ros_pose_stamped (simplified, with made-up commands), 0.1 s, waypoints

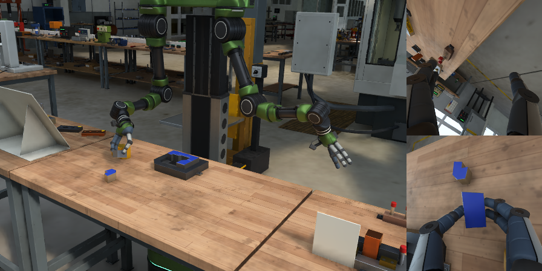R 499 -125 974, 62 21 -76, -1 -96 -27, 30, tips 0 -23 144, 12 24 147, -12 25 147. L 247 825 1026, 19 62 -77, -83 -32 -46, 126, tips 0 75 145, 12 -74 147, -12 -74 147. Base. Camera 1803 992 1621, -84 -44 -32, -47 88 2
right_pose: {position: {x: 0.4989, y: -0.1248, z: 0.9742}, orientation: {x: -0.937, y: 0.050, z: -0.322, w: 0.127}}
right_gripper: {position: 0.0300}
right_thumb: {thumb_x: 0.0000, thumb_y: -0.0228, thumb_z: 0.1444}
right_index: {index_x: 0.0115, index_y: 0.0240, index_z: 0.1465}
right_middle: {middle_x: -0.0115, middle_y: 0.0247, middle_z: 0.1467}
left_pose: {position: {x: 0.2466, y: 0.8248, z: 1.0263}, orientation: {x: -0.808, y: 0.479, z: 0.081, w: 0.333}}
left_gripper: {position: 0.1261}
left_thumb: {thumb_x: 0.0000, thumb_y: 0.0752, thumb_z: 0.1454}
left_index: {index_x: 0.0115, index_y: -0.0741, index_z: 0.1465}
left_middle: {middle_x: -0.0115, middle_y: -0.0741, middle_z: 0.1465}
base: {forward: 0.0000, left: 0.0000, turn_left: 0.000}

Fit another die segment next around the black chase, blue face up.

right_pose: {position: {x: 0.4926, y: -0.1056, z: 0.9837}, orientation: {x: -0.916, y: 0.109, z: -0.355, w: 0.152}}
right_gripper: {position: 0.0155}
right_thumb: {thumb_x: 0.0000, thumb_y: 0.0029, thumb_z: 0.1332}
right_index: {index_x: 0.0115, index_y: 0.0014, index_z: 0.1385}
right_middle: {middle_x: -0.0115, middle_y: 0.0006, middle_z: 0.1384}
left_pose: {position: {x: 0.2467, y: 0.8251, z: 1.0264}, orientation: {x: -0.810, y: 0.479, z: 0.081, w: 0.328}}
base: {forward: -0.0001, left: -0.0001, turn_left: 0.000}
